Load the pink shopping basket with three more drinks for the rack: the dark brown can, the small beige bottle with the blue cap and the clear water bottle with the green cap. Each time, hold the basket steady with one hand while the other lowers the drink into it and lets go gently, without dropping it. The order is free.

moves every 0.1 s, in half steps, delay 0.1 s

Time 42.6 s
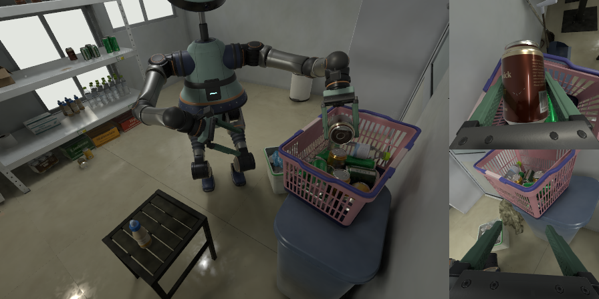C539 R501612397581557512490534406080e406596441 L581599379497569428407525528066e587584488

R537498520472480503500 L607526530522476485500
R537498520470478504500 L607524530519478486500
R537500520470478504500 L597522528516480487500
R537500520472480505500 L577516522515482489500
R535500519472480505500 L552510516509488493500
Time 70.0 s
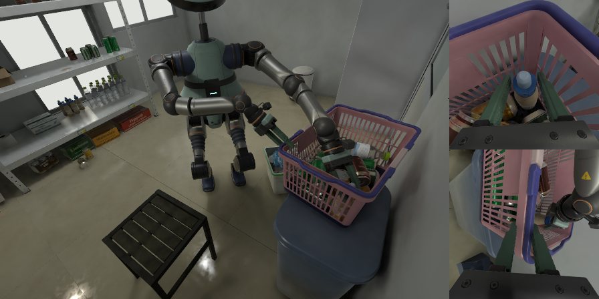C539 R546625400569563465545425452024e438594445 L589640356526564428406500466048e564596469

L493486517
L490476528
L489470537
L489470535
L492476529
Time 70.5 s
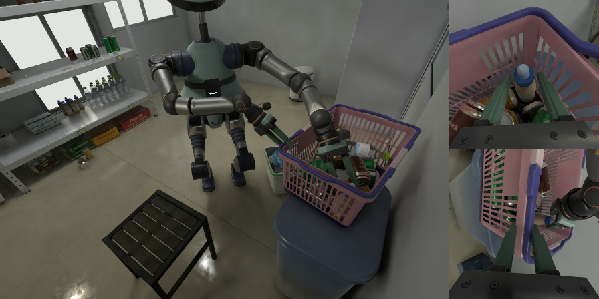C539 R546625400569563465545425452024e438594445 L586634362526564428406500466048e572596476

L494486519
L497494507
hold
hold
hold
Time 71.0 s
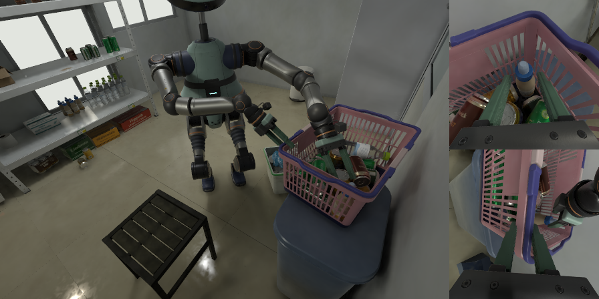C539 R546625400569563465545425452024e438594445 L585632366526564428406500466048e577596480

R503502497496498498540
R503502497496498498540
R503502497496498498540
R500500500497500497540
R498498499498500499537
hold
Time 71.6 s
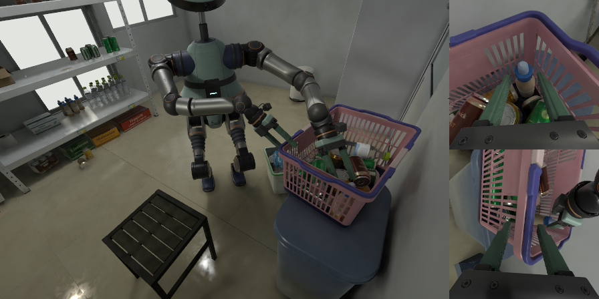C539 R546626400570562464544423453052e438594445 L585632366526564428406500467048e577596479

R502500501500500500500
hold
hold
hold
R497498501 L500498500
R483486508 L500482500
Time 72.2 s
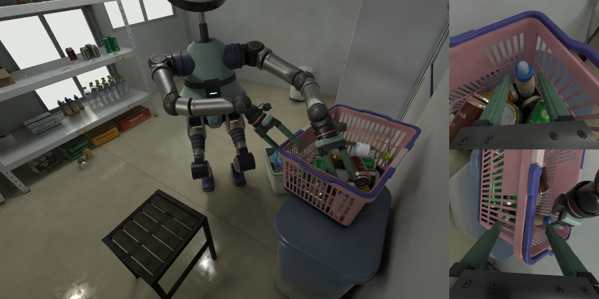C539 R546626400569562464544423453080e438594445 L585632365526564428406500467048e577596479

R466470514 L500462500
R449452524e444500485 L500438500
R435438531e434494482 L500422500
R429436535498500499500e429484483 L497412507
R431440534 L495410517
